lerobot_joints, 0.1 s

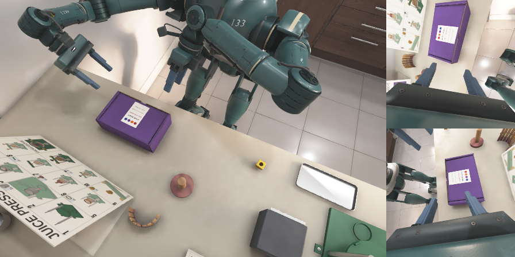R joints 81 46 -51 77 -63 104 -61, 490 -215 1036, -15 65 -75, 98 22 -1, 66. L joints 111 19 -80 119 -96 94 16, 385 -9 1038, 51 -11 -85, -86 -12 -50, 66. Torso joints 298. Base. Camera 714 274 1604, -37 -23 -90, -56 83 2
{"right_j1.pos": 80.7, "right_j2.pos": 46.5, "right_j3.pos": -51.3, "right_j4.pos": 77.4, "right_j5.pos": -62.6, "right_j6.pos": 104.4, "right_j7.pos": -61.2, "right_grip.pos": 60, "left_j1.pos": 111.4, "left_j2.pos": 18.7, "left_j3.pos": -80.3, "left_j4.pos": 119.2, "left_j5.pos": -96.1, "left_j6.pos": 93.8, "left_j7.pos": 15.8, "left_grip.pos": 60, "t1.pos": 298.1, "forward.pos": 0.0, "left.pos": 0.0, "turn_left.pos": 0.0}

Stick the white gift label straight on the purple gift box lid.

{"right_j1.pos": 80.9, "right_j2.pos": 46.5, "right_j3.pos": -51.3, "right_j4.pos": 77.2, "right_j5.pos": -62.6, "right_j6.pos": 104.8, "right_j7.pos": -61.3, "right_grip.pos": 60, "left_j1.pos": 111.4, "left_j2.pos": 18.7, "left_j3.pos": -80.3, "left_j4.pos": 119.2, "left_j5.pos": -96.1, "left_j6.pos": 93.8, "left_j7.pos": 15.8, "left_grip.pos": 60, "t1.pos": 298.1, "forward.pos": 0.0, "left.pos": 0.1, "turn_left.pos": 0.0}
